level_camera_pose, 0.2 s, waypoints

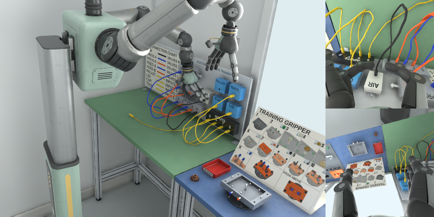R 263 370 1164, 0 100 0, -48 0 88, 126, tips 0 -75 145, 23 74 147, 0 74 147, -23 74 147. L 191 638 1537, 20 98 1, -64 12 76, 21, tips 0 20 129, 23 -102 129, 0 -19 130, -23 -101 131. Base. Camera 1707, 3 42 91, 100 -6 0
R566593541500600500452500588126t500500500i500500500m500500500r500500500 L548660634520598501436512576021t500500500i500500500m500500500r500500500 B500500500

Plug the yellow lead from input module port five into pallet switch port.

L535661631518598503426511567020r500497497
